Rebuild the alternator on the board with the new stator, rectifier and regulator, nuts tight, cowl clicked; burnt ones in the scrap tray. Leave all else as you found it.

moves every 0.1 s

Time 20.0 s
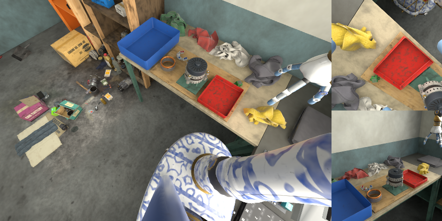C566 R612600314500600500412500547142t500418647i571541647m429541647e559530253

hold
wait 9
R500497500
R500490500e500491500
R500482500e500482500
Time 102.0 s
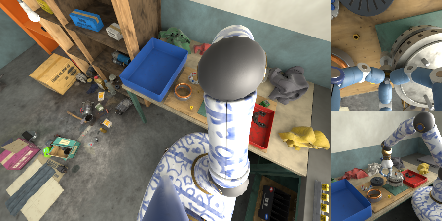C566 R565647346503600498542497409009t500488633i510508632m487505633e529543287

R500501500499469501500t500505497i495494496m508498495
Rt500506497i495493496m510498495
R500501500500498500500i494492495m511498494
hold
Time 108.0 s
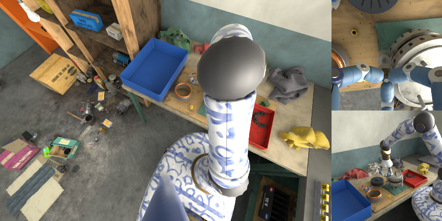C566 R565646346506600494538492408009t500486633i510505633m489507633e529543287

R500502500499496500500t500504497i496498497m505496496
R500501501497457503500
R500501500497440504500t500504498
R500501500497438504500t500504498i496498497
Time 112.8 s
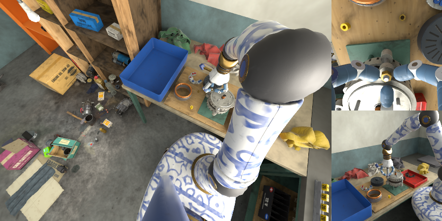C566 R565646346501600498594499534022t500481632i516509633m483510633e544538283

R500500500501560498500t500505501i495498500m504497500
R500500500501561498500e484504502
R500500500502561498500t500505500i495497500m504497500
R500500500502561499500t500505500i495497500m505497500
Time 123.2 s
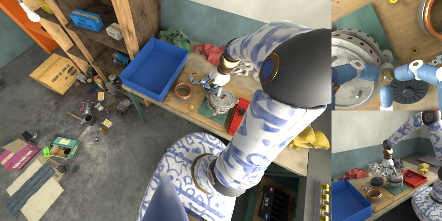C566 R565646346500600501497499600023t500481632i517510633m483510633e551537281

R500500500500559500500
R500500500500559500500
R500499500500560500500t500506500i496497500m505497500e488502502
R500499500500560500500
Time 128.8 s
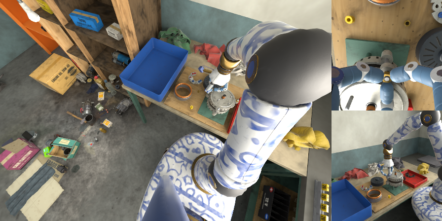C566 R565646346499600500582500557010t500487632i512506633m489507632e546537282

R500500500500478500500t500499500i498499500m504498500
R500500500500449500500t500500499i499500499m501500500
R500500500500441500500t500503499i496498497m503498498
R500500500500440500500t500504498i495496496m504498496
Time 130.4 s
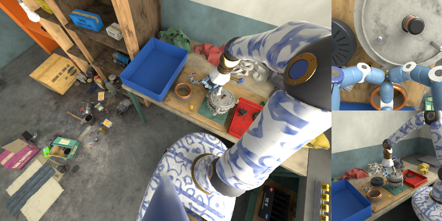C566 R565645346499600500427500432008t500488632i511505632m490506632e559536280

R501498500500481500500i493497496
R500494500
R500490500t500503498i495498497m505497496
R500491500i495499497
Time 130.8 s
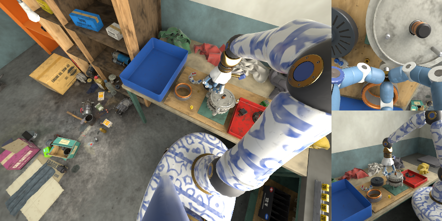C566 R565643346500600500433500426008t500488632i511505632m490506632e559536278

hold
hold
R514497502500505500500
R527495503500512500500
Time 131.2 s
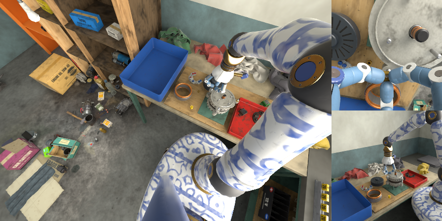C566 R569641347500600500429500429007t500488632i510506632m490506632e560536278

R534498504500526500500
R536501505500539500500e504504509
R537503505500546500500
R537504505500548500500i495497497m506496496
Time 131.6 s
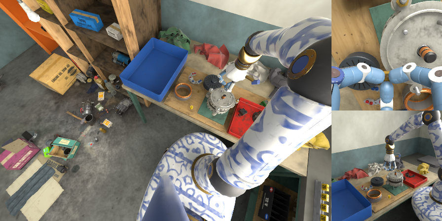C566 R584642349499600500402499479007t500488632i510506632m490506632e562538281

R536505504500549499500t500504498i494496496m506496495
R534505504500549499500m507496495
R533505504500549500500
R533504505500550500500
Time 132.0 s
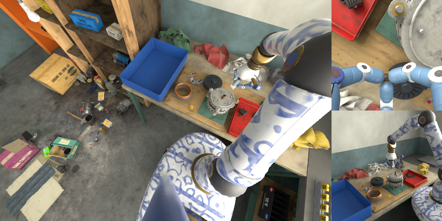C566 R598644351499600500413499549007t500488632i510506632m490506632e566541287

R534505505500550499500
R533505504500549499500
R533505504500549500500e505513518
R533505504500549500500
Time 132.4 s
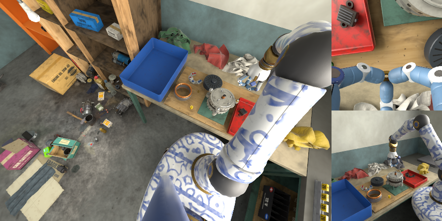C566 R613646353499600500467499595007t500488632i510506632m490506632e569546294

R533507505500549499500
R532510504500549499500
R530515504500549500500
R528519503500549500500
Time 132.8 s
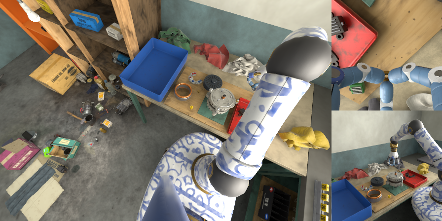C566 R626651355499600500538501593007t500488632i510506632m490506632e573554302

R525524503501549499500
R520528503501549499500e505525520
R515532502500548499500
R510534501500544500500
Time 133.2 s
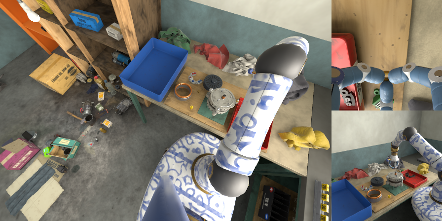C566 R634664356500600500589500546007t500488632i510506632m490506632e575565311

R506534500501533500500
R502532500501520499500
R500526500500509499500
R500518500500503500500i496497497m505497496
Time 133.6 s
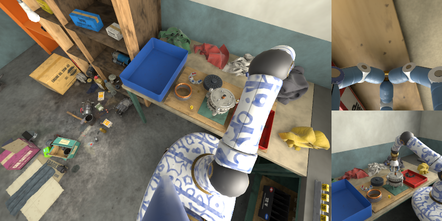C566 R635676356500600500598500521007t500488632i510506632m490506632e577573315

R500509500t500501499i499499499m502499499
Rt500499500i501500500m499500500
Rt500498500i501501500m499501500
R500502500t500497501i502501501m498501501
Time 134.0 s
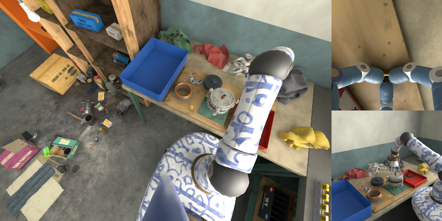C566 R635677356500600501598500520010t500487632i511506632m489506632e577574316

Rt500497501i503502501m497502501
Rt500496500i504503500m496503500
hold
Rt500498500m498501500
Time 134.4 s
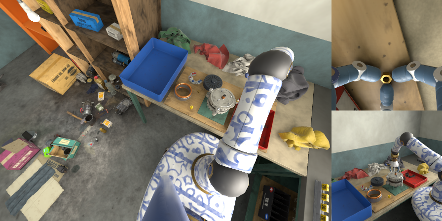C566 R635678356500600501598500521019t500482632i515509632m485509632e578574316

hold
hold
R500498500
hold
R500498500
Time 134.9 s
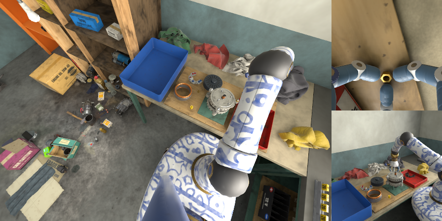C566 R635677356500600501598500521019t500482632i515509632m485509632e577574316

hold
hold
hold
R499489499500502500500t500499500i502501500m498501500
R498478499500505500500
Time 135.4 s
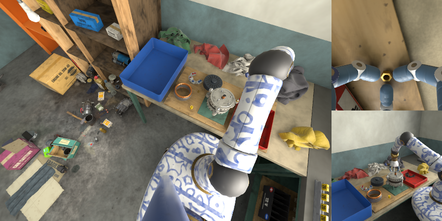C566 R635675356500600501598500520020t500482632i516509632m485509632e577573315

R494467496500515500500t500499500
R489462492500527501500
R482461488500536501500e472477492
R476464484499540501500
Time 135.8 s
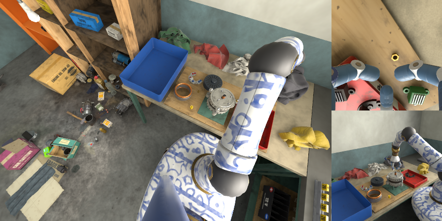C566 R630661353499600502599501485023t500481632i517510632m483509632e569564312

R471469482499542501500
R468473479499543501500
R466477477499543502500
R465480477498543502500
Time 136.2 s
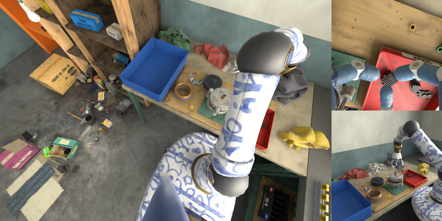C566 R617649344498600502571503430023t500481632i517510632m483510632e555553305

R465481477498542502500e464485482
R465482477498540501500
R467486478498536501500
R470491480498530501500
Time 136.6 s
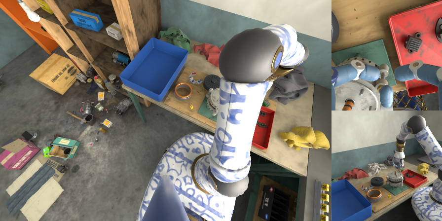C566 R603641334497600502521503402023t500481632i517510632m483510632e540546296

R476499484498520501500
R483506489499510501500
R492506494
hold
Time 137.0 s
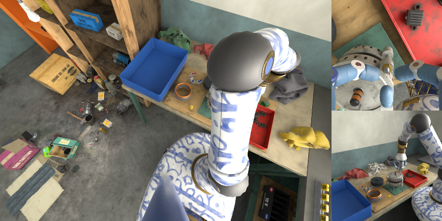C566 R595642329497600502502502400023t500481632i517510632m483510632e534545291

R500500500
hold
R500501500
R501505501
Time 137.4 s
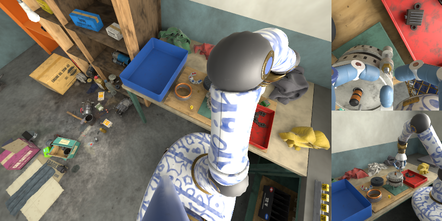C566 R595643329496600501502502400023t500481632i517510632m483510632e534545291

R502509502
R501509502
R500507501t500503500i498499500m502499500
R500506500499500500500t500505500i496498500m504498500
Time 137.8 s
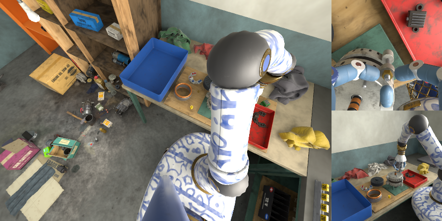C566 R596646330496600501502502400022t500482632i517510632m483509632e535546294

R500505500499499500500t500505500
Rt500504500i496498500m504498500
Rt500504500i496498500m504498500
Rt500504500i496497500m504498500
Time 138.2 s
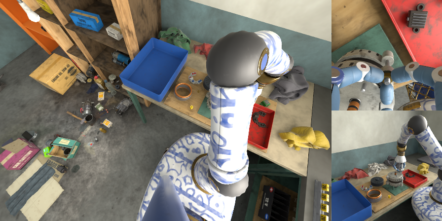C566 R596647330496600500503501400011t500487633i512507632m488507632e535547295

Rt500499500i496497500m500500501
Rt500505496i493496495m507496495
R500500500500498500500t500516487i480488480m521488480
R500501500500489500500t500520483i476486473m526485472
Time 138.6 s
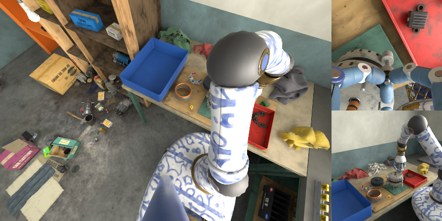C566 R596647330496600500506501400008t500489632i510506632m489506632e535547295

R500500500501477500500t500519484m525486474
R500500500502463500500t500521481i474484469m527484469
R500500500502456500500t500523478i472483464m529483464e513490490
R500500500501469500500t500524477i471483462m530482462
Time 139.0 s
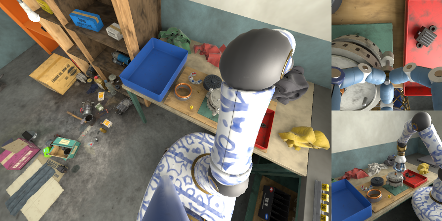C566 R596648330496600501554502416007t500489632i510506632m489506632e540543291

Rt500525476i470482460m531482460
R500500500500498500500
Ri470482459
R501500499501497501500t500524477i471482462m530482462
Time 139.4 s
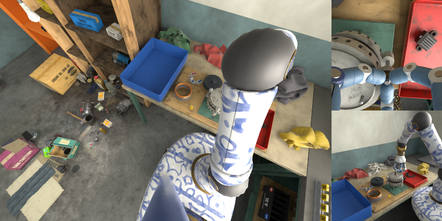C566 R596648330497600500559502419007t500489632i510507632m489507632e540543291

R501500499504478506500t500521481i473484468m528483468
R502499499507458510500t500518485i476486474m525485474
R502499499508447508500t500515488i479488480m521487480
R501499499508444502500t500512490i484491485m517490485
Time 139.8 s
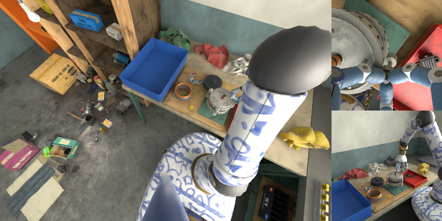C566 R596647330485599504593515467007t500489633i510506632m489506632e550540288

R500500500508444499500t500509493i488494490m513493490e512496492
R500500500508444499500t500505496i493496494m508496494
R500500500509444499500
R500500500509444498500
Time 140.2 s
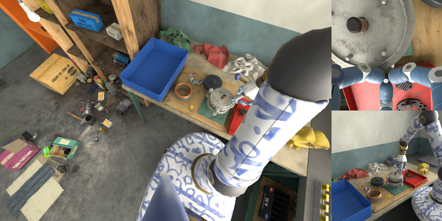C566 R596647330485599504587512548007t500488632i510506632m489505632e555538284

R500500500509444498500t500506496
R500500500509444498500
R501500500509444499500e507499496
R501500500508444498500
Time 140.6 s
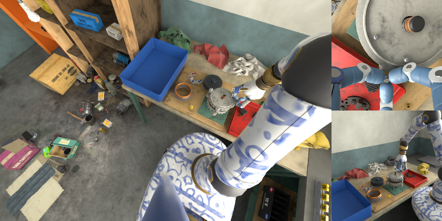C566 R596647330484599504524500597008t500488632i510506632m489506632e559537281

R500500500508444498500
R500501500509444498500
R500501500509444498500
R500501500509444498500
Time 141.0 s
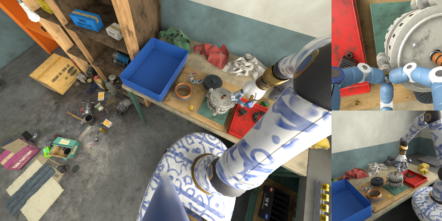C566 R596647330485599504446489583008t500489632i510506632m490506632e562536278

R500501501508444499500
R500501501508444499500
R500501500509444498500e504499498
R500501500509444498500t500504498i494496496m505496496
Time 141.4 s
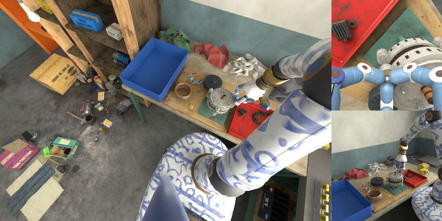C566 R596647330485599504402484515008t500489632i510507632m489506632e565536277

R500501500509444498500t500501500i498499499m502499499
R500501500508448498500t500499500i501500500m500501500
R500501500505467499500i502501501m499501500
R500501500502487500500t500497500m498501500
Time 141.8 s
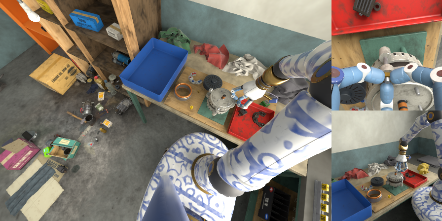C566 R596647330485599503411488456010t500488632i511507632m489507632e567536276

Rt500497500i503501500m497502500
Rt500494500i505503500m495503500
Ri505502500
hold
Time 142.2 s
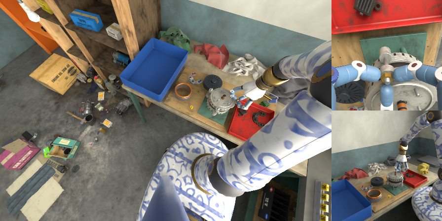C566 R596647330485599504411488456021t500482632i516509632m484509632e567536276

R500499500499508500500t500498501m498501501
R500498500496530501500
R500497499492550502500
R500499499491558502500
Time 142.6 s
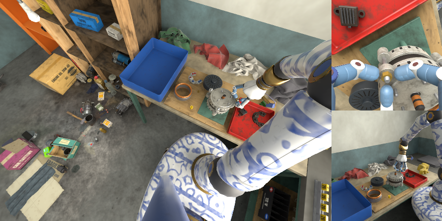C566 R596646330485599504401484505023t500480633i517510632m483510633e566536276

R500501500490560502500
R500502500490561502500e491502508
R500500500491561502500
R500498500491560502500
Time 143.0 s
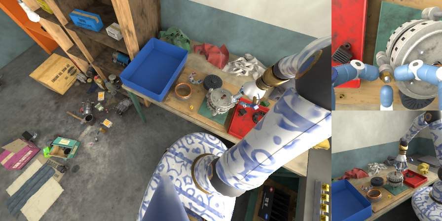C566 R596647330485599504443488581023t500480633i517510632m483510633e563536278

R500498500491560502500
R500499500490561502500
R500500500490561503500
R501500500491561502500e491503508
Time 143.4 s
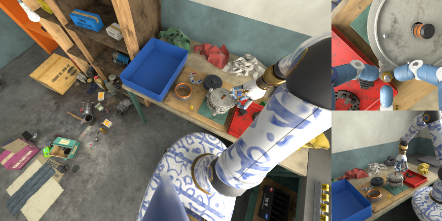C566 R596646330484599503527501596023t500480633i517510632m483510633e560537280

R501501500491560502500
R499501500491560502500
R500501500491561502500
R500500500491561502500
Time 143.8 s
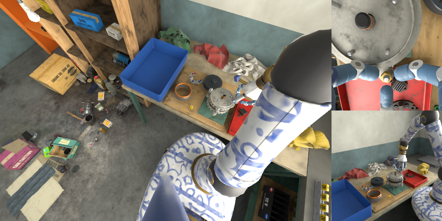C566 R596647330485599504591512539023t500480633i517510632m483510633e556538283

R500499500491560502500e487505510
R500499500491560502500
R500499500490561502500t500505500i497498501m504498500
R500499499491561502500t500506500i496498501
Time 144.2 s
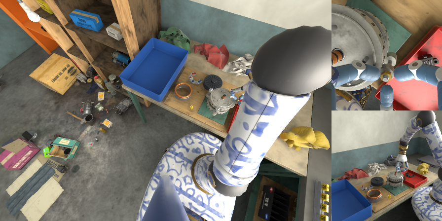C566 R596646330485599504587515452019t500483633i516509633m485509633e551540287

R500500500491560502500i496498500m505497500
R500501500491560502500t500504500i495497500m505497500e484511516
R500502500491560502500t500504500i495497500m505497500
R500501500491561502500t500499500i495497500m505497500
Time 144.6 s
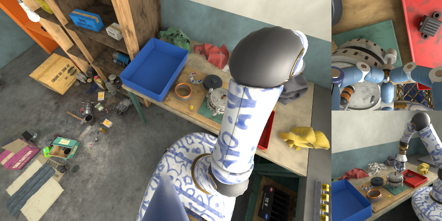C566 R596646330485599504517507402009t500487633i511506634m489507634e545544292

R500501500493546502500t500500499i499499499m501499499
R500502500499502500500t500504497i495498495m505496495
R500502500506461499500i495498496e510493492
R500501500509442498500
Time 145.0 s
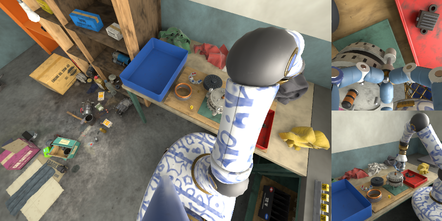C566 R596647330485599504526508404009t500487632i510506632m489506633e543544294

R500501500509438498500i495496497m507497496
R500501500509438498500t500505498
R500500500510438498500i495495496m507498496
R500500500510438498500
